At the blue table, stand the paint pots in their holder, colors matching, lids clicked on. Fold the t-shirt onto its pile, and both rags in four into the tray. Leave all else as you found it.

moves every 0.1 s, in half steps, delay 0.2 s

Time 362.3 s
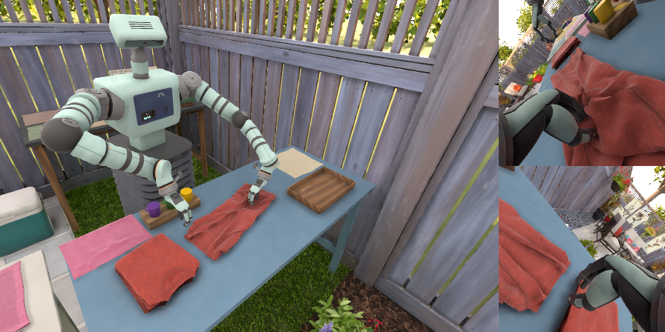C532 R448664414500600500574500433019t513524605i518555605m503555605e380574397 L514690475500600500556500583023t513478604i518443605m504443605e493618549

Lt500496500i500505500m500505500
Lt500496500i500505500m500505500
Lt500496500i500505500m500505500
Lt500496500i500505500m500505500
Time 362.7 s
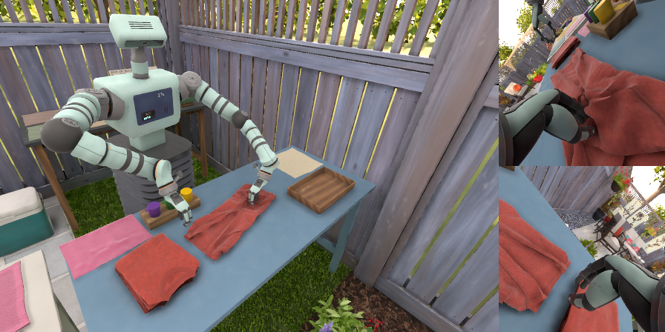C532 R448664413500600500574500433019t513524605i518555605m503555605e380574397 L514690475500600500556500583013t513474604i518448605m504448605e493618549

Lt500495500i500505500m500505500
Lt500495500i500506500m500505500
Lt500495500i500506500m500506500
Lt500494499i500507498m500506499
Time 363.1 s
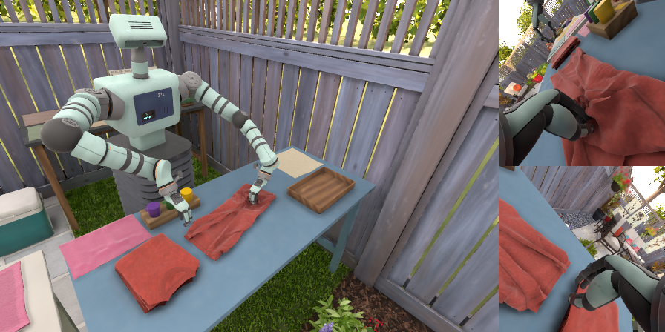C532 R448664413500600500574500433019t513524605i518555605m503555605e380574397 L514690475500600500556500583003t513470605i518453606m504454606e493618549

Lt500493500m500506499
Lt500494498i499504499m500503498
Lt501485494i498510496m500505497
Lt502477490i498515493m500508495
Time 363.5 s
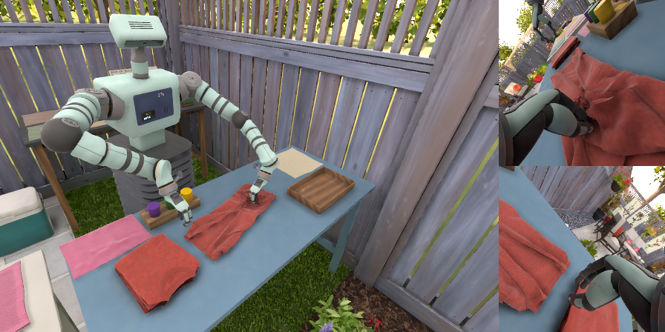C532 R448664413500600500574500433019t513524605i518555605m503555605e380574397 L514690474500600500556500583000t513469606i519457606m504459606e493618549

Lt503474489i498517493m500509496
Lm501508496
hold
hold
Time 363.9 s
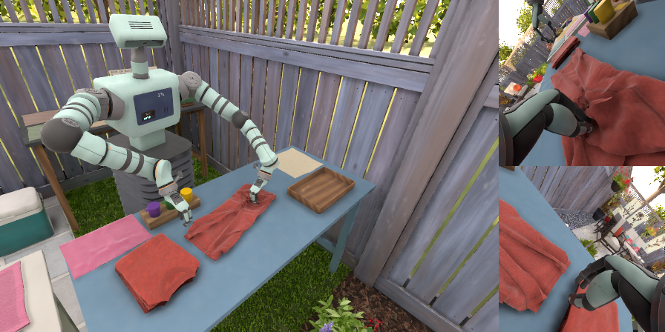C532 R448664413500600500574500433019t513524605i518555605m503555605e380574397 L514690475500600500556500583000t512468605i517457606m502461605e493618549

hold
L500494502
L502488502500502500500
L505480503500506500500
L507474505500508500500
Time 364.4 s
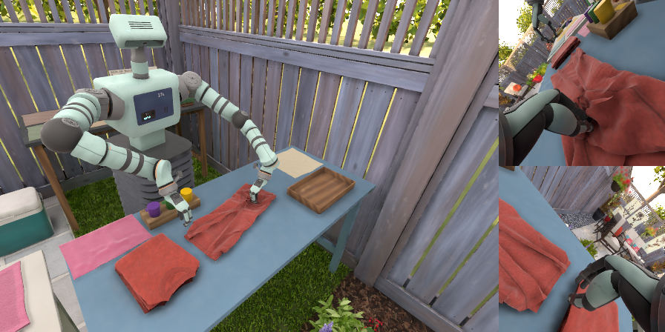C532 R448664413500600500574500433019t513524605i518555605m503555605e380574397 L515690475500600500556500583000t513468605i518457606m503463604e493618549

L509472505500508500500
L509472505500508500500
L505478505500508500500
L501484504
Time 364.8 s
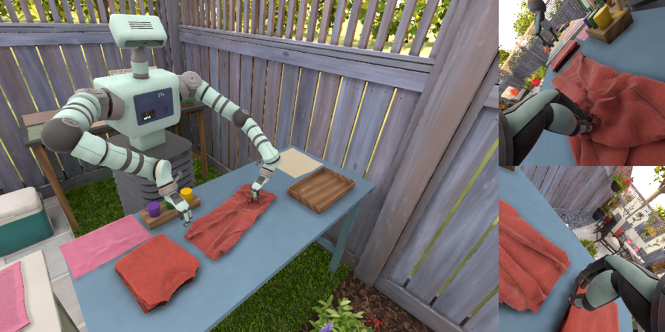C532 R448664413500600500574500433019t513524605i518555605m503555605e380574397 L516685475500600500560500580000t512467605i518457606m503465603e494616549

L500490502
hold
hold
hold
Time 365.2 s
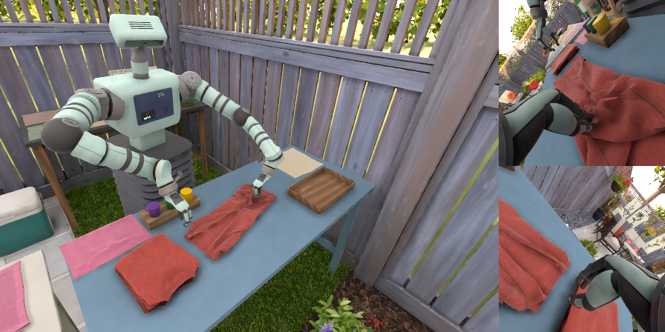C532 R448664413500600500574500433019t513524605i518555605m503555605e380574397 L518682476500600500563500578000t512467605i518457606m503465603e495614548

hold
L501496504500502500500
L507496505
L513498508500504500500
L520498513500506500500
L523500516498506502500
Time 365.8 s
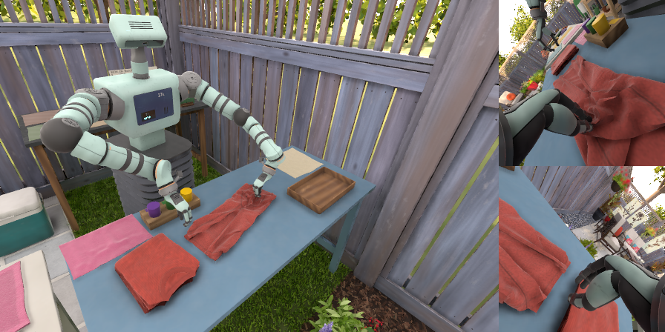C532 R448664414500600500574500433019t513524605i518555605m503555605e380574397 L519682476500600500563500577000t512467605i518457606m503465603e495614548

L523504516494506503500
L523506516491504506500
L515506518491502508500
L502504514495500505500
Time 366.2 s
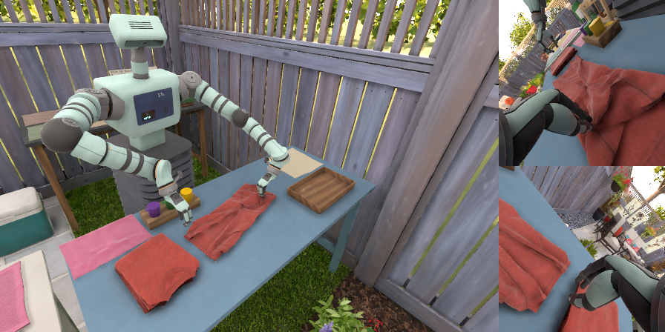C532 R448664413500600500574500433019t513524605i518555605m503555605e380574397 L524683479498600498567503574000t512467605i518457606m503465603e493614542

hold
hold
hold
hold
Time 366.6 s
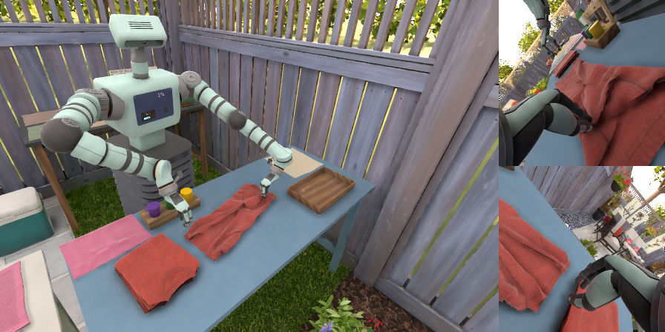C532 R448664413500600500574500433019t513524605i518555605m503555605e380574397 L526685480494600493567509574000t512467605i518457606m503465603e490613532

hold
Lt503479491i498514494m501500500
Lt501491496i499504498m500493502
Lt501506499i500491500m499483502
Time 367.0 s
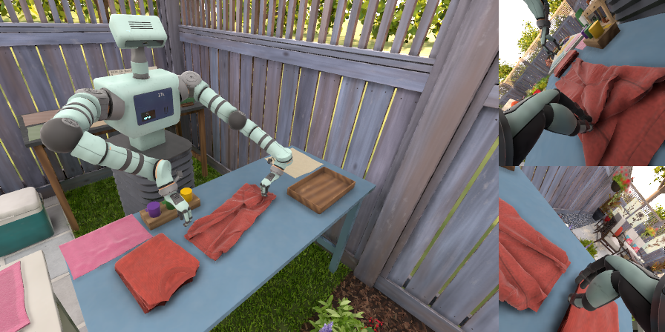C532 R448664413500600500574500433019t513524605i518555605m503555605e380574397 L526685481495600493567509574000t512467605i518457606m503465603e490613532

Lt501512500i501487500m500484502
Lt501513500i500484500
Lt500508500i500492499m500491500
Lm500495500
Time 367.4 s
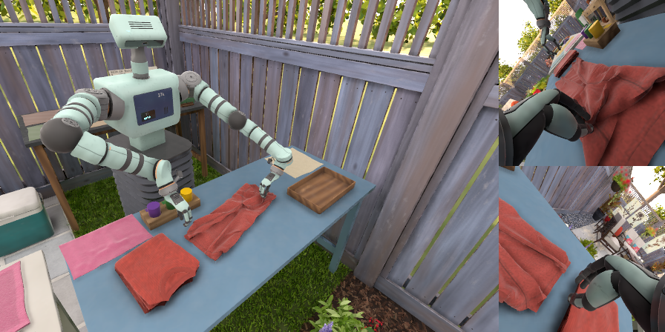C532 R448664413500600500574500433019t513524605i518555605m503555605e380574397 L526685481495600493567508574011t513473605i518448606m503450605e490613532

Li500502500
hold
hold
hold
